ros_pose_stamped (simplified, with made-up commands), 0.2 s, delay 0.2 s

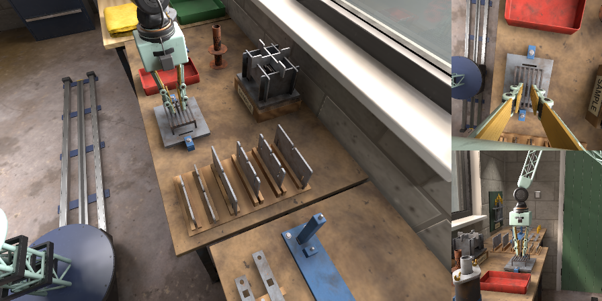R 727 172 893, 0 0 -100, 100 -1 0, 24. Camera 679 -438 1429, 19 55 -81, 93 -37 -3
pose: {position: {x: 0.7273, y: 0.1718, z: 0.8931}, orientation: {x: 0.709, y: 0.705, z: 0.001, w: 0.000}}
gripper: {position: 0.0238}

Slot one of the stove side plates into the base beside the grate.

pose: {position: {x: 0.7276, y: 0.1687, z: 0.9463}, orientation: {x: 0.709, y: 0.705, z: 0.001, w: 0.000}}
gripper: {position: 0.0240}
